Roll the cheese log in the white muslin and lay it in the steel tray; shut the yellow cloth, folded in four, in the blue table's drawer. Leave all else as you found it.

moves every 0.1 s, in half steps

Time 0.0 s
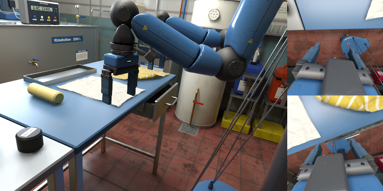C522 R520560495500600500560500580094e597515482 L486560385499600500561500580094e562527387

hold
B501501501
B504502502
B509504504
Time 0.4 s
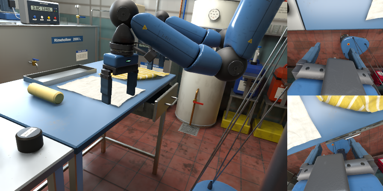C522 R519559495500600500560500580094e596515482 L485559385499600500560501580094e561527387

B514506506
B518508508
B522509509
B525511511
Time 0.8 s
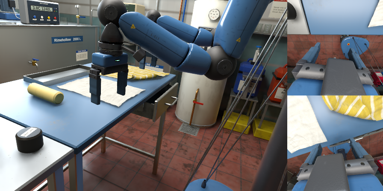C522 R507559494500600500558500581094e587515483 L477560383499600500558500581094e554527388

B527513513
B530514514
B532515515
B534516515
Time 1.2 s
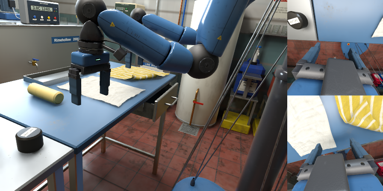C522 R492559492500600500555500584094e570515484 L466560380499600500555500584094e541527388

B536516516
B537516516
B536517517
B536517516
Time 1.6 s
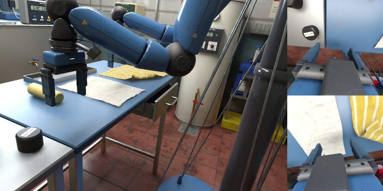C522 R471560489500600500550500586094e550515485 L450560376500600500551500586094e525527387

B535516516
B533515516
B531514515
B530513513
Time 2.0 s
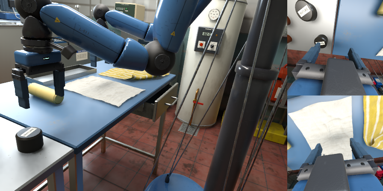C522 R449560484500600500546500589094e530515484 L435560370500600500546500589094e511527385

B527512512
B523511511
B519509509
B516507507
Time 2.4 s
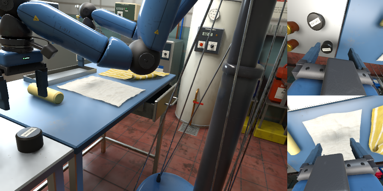C522 R436560481500600500543500590094e517515484 L425560366500600500543500590094e501527384

B512505505
B507503503
hold
hold
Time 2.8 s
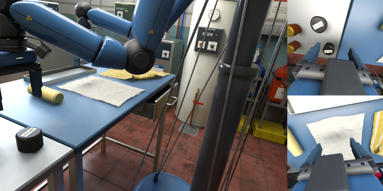C522 R433560480500600500542500591094e512515483 L423560365500600500543500590094e497527383

hold
hold
hold
hold
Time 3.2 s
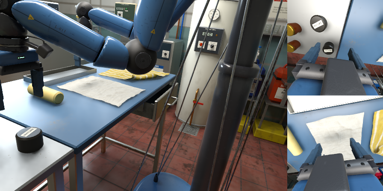C522 R434559480500600500542500591094e513515483 L424560365499600500543500590094e497527383

hold
hold
hold
R542488517502486501500 L490488542499502509482
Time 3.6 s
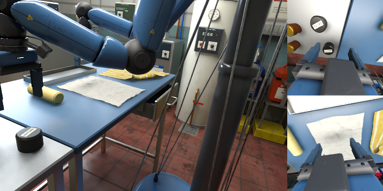C522 R435559480500600500541500591094e512515483 L423560366499600500543501590094e497527383

R579476534503472502500 L478480583498504516500
R587476540504468508500 L477476599500504514500
R583476539506468512500 L477474599502502511500
R579478537508470516500 L478476597503502507500
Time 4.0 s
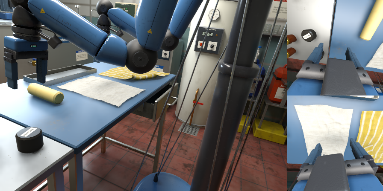C522 R451554488494600503521499598094e529523486 L418555385489599499544505589076e498527387

R577478533508470516500 L475476597504504505500
R579476534511470513500 L474478595505504506500
R582476536513468509500 L476478596505504506500
R585476539513468509500 L478476597505504503500
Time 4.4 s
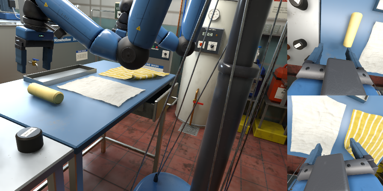C522 R468549496482598507498492600094e550528486 L413550406485599502547505588076e493526392

R585474539514470508500 L478476597506504502500
R584474540515470506500 L478476597504504501500
R578478536515472503500 L480478591504504501500
R547486521509484501500 L488486555
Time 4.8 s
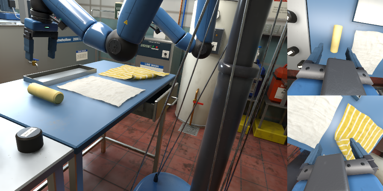C522 R488543505474596513475480595094e569528484 L407545429484599506549503587076e484522399

R515496506
hold
hold
hold
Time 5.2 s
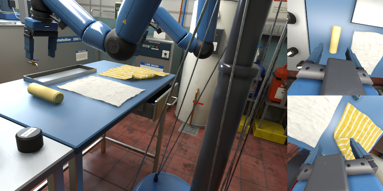C522 R488543505474596513474480594094e571528483 L407545430484599506549502587076e483522400

L502500501
hold
hold
hold
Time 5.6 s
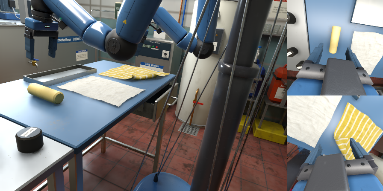C522 R489543505474596513474480594094e571528483 L407545430484599506549503587076e483522400

L500500500
hold
hold
R502504501 L500504500
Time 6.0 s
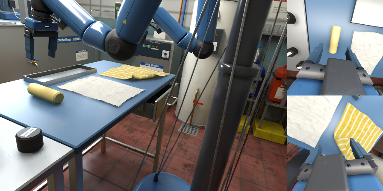C522 R488543505474596513474480594094e571528483 L407545430484599506549502587076e483522400

R502516501e500518500 L500516500e500518500
R500532500e497536500 L501532498e500536500
R498544499e500544500 L501544498e500544500
R498550499e506540499 L500550500e503542500
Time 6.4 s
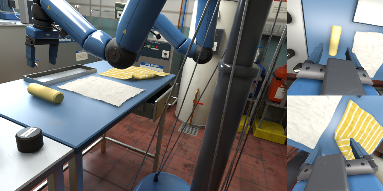C522 R488551505474596513474480594094e571534483 L407553430484599506549502587076e484528400

R500548500e506540499 L500548500e503542500
R502540501e501540498 L502540501e500540500
R502532501e497540500 L500532500e496538502
R500518500e492534501 L500518500e493530503
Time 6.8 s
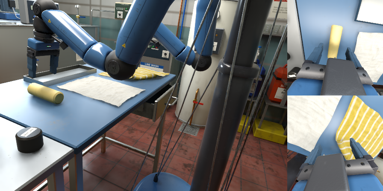C522 R489560505474596513474480594094e572543483 L407562430484599506549503587076e484537400

L500506500
hold
hold
hold
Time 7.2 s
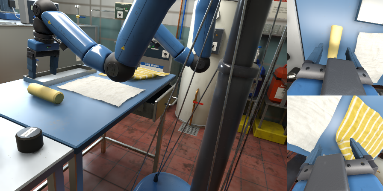C522 R488560505474596513474480594094e571545483 L407562430484599506549502587076e483539400

hold
L503530495495498489496
L506560492491496479500
L505566493491498479496
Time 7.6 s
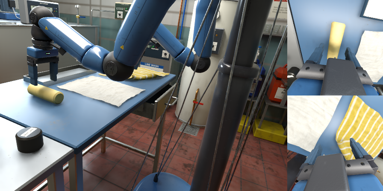C522 R489560505474596513474480594094e571545483 L408568429492600503548502588072e482539401

L502560497494500484496
L501548498
L503538500500500497496
L503530500
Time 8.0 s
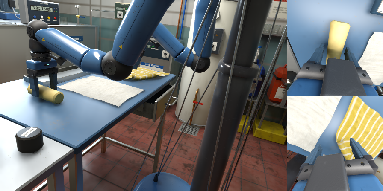C522 R488560505474596513474480594094e571545483 L408580429500600500548500588068e481538401

L500524500500500500496
L500514500
L500504500500500500496
L500500500500500500495
hold
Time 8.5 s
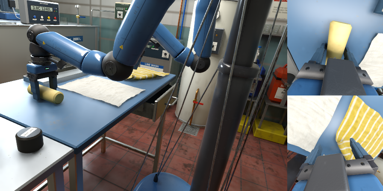C522 R488560505474596513474480594094e571545483 L408583429501600500548500588064e482538401

hold
hold
hold
L500500500500500500496
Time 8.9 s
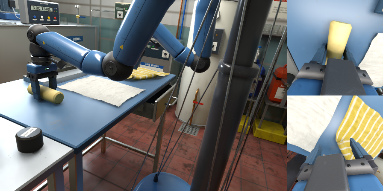C522 R488560505474596513474480594094e571545483 L408583429500600500548500588056e482538401

hold
L500498500500500500496
hold
L500498500500500500496
hold
L500498500502500501496
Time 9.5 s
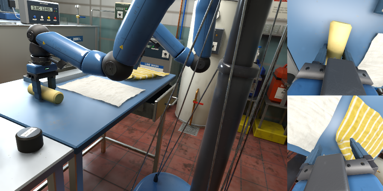C522 R488560505474596513474480594094e571545483 L408583429501600500548500588051e482538401

L500488500502500501505
L500474500499502502500
L500448500499510504500
L500428503503518507500
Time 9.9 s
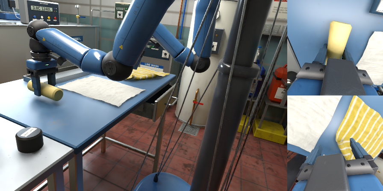C522 R488560505474596513474480594094e571545483 L408578429499600500551501586051e481538401

L507432510505524513500
L516448516504528518500
L527468521504530515500
L535484527501532508500
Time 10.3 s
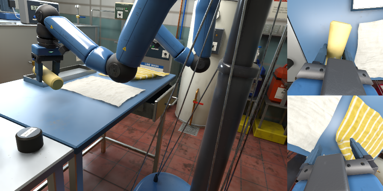C522 R488560505474596513474480594094e571545483 L412566432488599505567505574051e486540400

L541492532501534506500
L544496534499536504500
L546498535499536504500
L549498535499534504500
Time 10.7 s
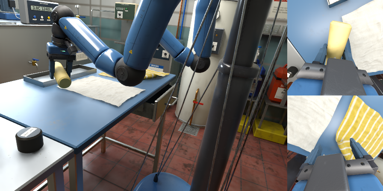C522 R488560505474596513474480594094e571545483 L421565439486599508585508553051e492542400

L549498535498534503500
L546498535498536503500
L547498534498536503500
L547498534498534503500
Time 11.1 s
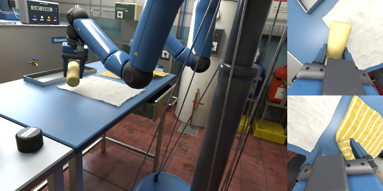C522 R488560505474596513474480594094e571545483 L431565447485598510595512528051e498543400

L549498535499534502500
L549498535499534502500
L548496536499536504500
L549496535499536504500
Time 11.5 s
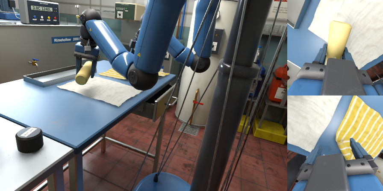C522 R488560505474596513474480594094e571545483 L441565454486598512599514505051e503544400

L547498534499534502500
L547500534497534500500
L547508534496534499500
L548520532492534497500
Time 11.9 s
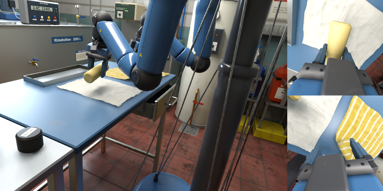C522 R488560505474596513474480594094e571545483 L453566463488598513596515475051e505544400

L548536529487532494500
L543544526485526490500
L526528516490516493500
R500500500500498500500
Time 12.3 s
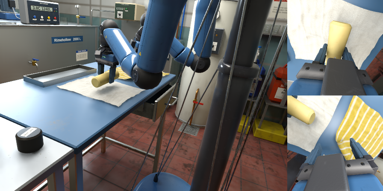C522 R488560505474596513474480594094e571545483 L461574468496600506589507455051e505544403

L501498498
hold
hold
hold
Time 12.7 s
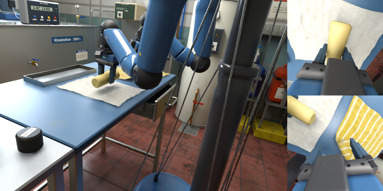C522 R488560505474596513473480594094e571545483 L461574468496600506589507455051e505544402

L498496499
hold
hold
hold
R506504487502486497460 L502520497493500495507
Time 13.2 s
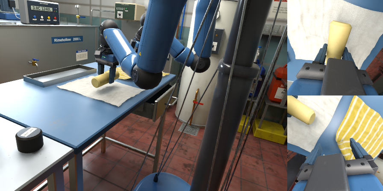C522 R488560505474596513473480594094e571545483 L461574468496600506589507455051e505544402

R512510476503472492460 L503540495489500492500
R514512473504466491460 L502538497492500494500
R514512473504466491500 L501528498497500498529
R515510472503466492460 L501514498
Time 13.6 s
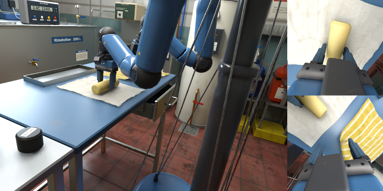C522 R491563500477597510451480585077e574545484 L461582467500600500589500455065e505544403

R515510472503466492463 L501498498
R514512473504466491500 L500468500507500505500
R513512475503466492500 L501440498513500509500
R511512474503466492500 L513440478515500513500
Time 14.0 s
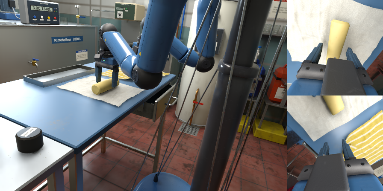C522 R494565494481598508429481568040e577544484 L461576467496600505589505455080e506544402

R510512473505466493500 L527452455511500515500
R508512471503466495500 L538472436505500513500
R506512470503468495500 L545492426500500510460
R503518461500478493500 L547512430496498502500
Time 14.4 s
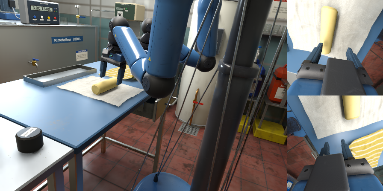C522 R496568487484598506413483547040e578544486 L469569455486599510588517456080e515546387

R499524450496490492500 L546526439493498493500
R493528444496498492500 L544538448490500486500
R489528443496500492500 L540540455489500485500
R486528444494500491500 L525526471493500490500
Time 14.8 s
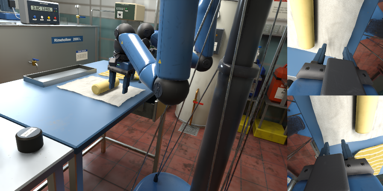C522 R495574476490599503410489543040e574545488 L479577443494600504589507456048e522545376

R488526447494500491500
R493514468497500493500
hold
R500500500
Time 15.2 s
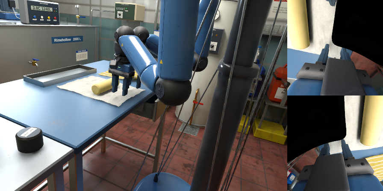C522 R493578468495600501410495543040e569545488 L480578441496600503589505456040e523545376

hold
R502504501 L501502498498500499500
R506520499499502494500 L504520498496500495500
R508538499498502489500 L507540497496500492500
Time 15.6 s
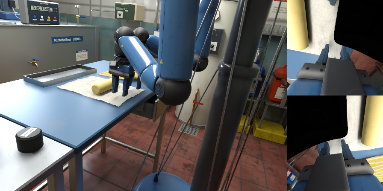C522 R494580468496600501410496544040e570545488 L481580441498600502589503455040e523545376

R506540499497500493500 L504540498496500495500
R501530498 L503530500
R500514500 L503516500
R500510500500500500500
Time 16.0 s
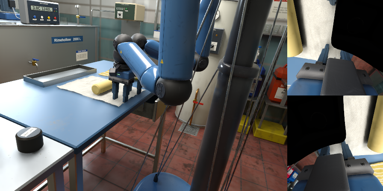C522 R495585468500600500410500544040e570545488 L481585441500600500590500455039e523544375

hold
hold
R496508502500500500490 L496506502500500500490
R492508504500500500490 L492504504500500500490
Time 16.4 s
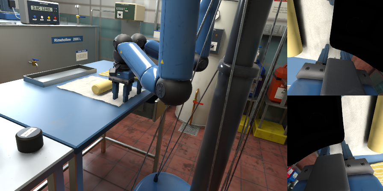C522 R495585468500600500410500544040e570545488 L481585441500600500590500455039e523545376

R489508505500500500490 L489504505500500500490
R488508506500500500490 L487504505
R490508507500500500490 L488504506500500500490
R490508507500500500490 L489504505500500500490
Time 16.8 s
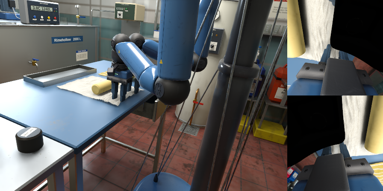C522 R493585469500600500410500544030e568545487 L479585442500600500589500455029e522545378

R490508507500500500490 L489504505500500500490
R489508505 L488504506
R493508503500500500490 L492504504500500500490
R496508502500500500490 L496504502500500500490
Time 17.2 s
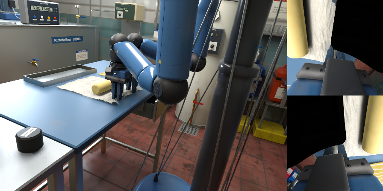C522 R491585470500600500410500544020e566546487 L477585443500600500589500455011e521545379

R499508502500500500490 L498504499500500500494
L498504499500500500495
R500508503500500500495
R500508503500500500495
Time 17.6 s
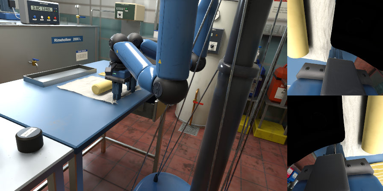C522 R491585470500600500410500544011e566546487 L477585443500600500589500455002e521545379

R499508502500500500495
hold
hold
hold
R507494497504500508500 L507492497504500508500
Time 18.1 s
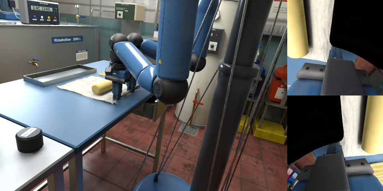C522 R491585470499600500410499544008e566546487 L477585443499600501590501455002e521545379

R515482493508500516500 L516480492507500515500
R526474487510500517500 L528472485507500517500
R538474481510500517500 L537474482509500519500
R541474480507500517500 L539476479509500519500
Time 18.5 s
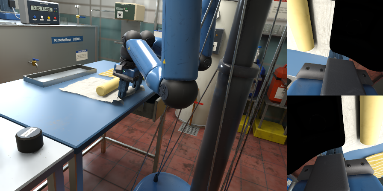C522 R497580467486599507411484544008e575544491 L484580440486599507588516456002e525543368

R534474483507500517500 L536474481508500516500
R512464494506500512500 L512464494506500512500
R487454508504500508500 L485454507504500508500
R466454517 L466452517502500504500
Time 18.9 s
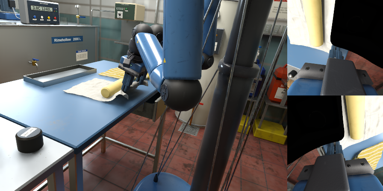C522 R498571466477597511413475543008e578544495 L485571439477597511587525457002e525541362

R454460524 L454458524
R444468527499498502500 L446470528
R439478530 L441480532500500497500
R440492529498500499500 L442492530499500494500
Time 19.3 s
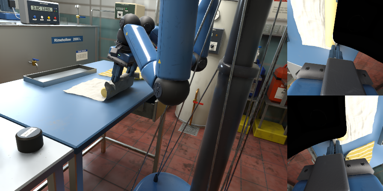C522 R486565473477597510413475542008e569545488 L472565446479597511587524457002e522545376

R445504525495500497500 L446504528499500494500
R452512522495500494500 L451512524499500494500
R458516521495500494500 L458516521497500493500
R462518519496500492500 L462518519497500493500
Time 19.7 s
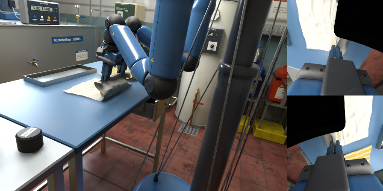C522 R475568478482598506412481543008e558546485 L462568451484598510588518456002e516546387

R467518518497500490500 L466518517497500493500
R472520515497500490500 L472520515496500492500
R477524511497500490500 L479522512494500491500
R484526508497500490500 L481524509494500491500
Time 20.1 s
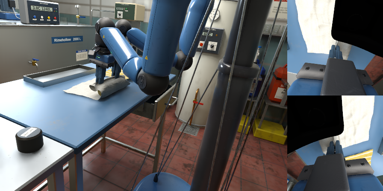C522 R469573481489599503411489544008e550545484 L456573454491599506589511456002e510545394

R487524508497500490522 L485524507495500494527
R490514507 L489516505496500495500
R492508504500500497500 L492506504
R493506503 L492502504500500500500
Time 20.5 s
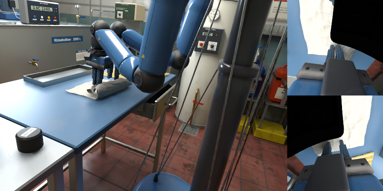C522 R467576482494600502410493544030e546544485 L453575455494600504589507456017e507545397

R492502504 L492500504
R492500504 L492500504
R492496504 L492496504
R493476503501500508500 L493478503505500506500
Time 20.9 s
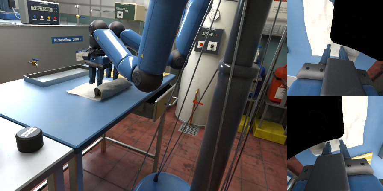C522 R465575483493600502410493544030e544544485 L451575456493600504589508456029e506545398

R497460500502500514540 L499462502509500511540
R513466492501500513540 L515466493510500510540
R529480484500500510540 L529480486505500506540
R538492481501500506540 L537492482502500504540
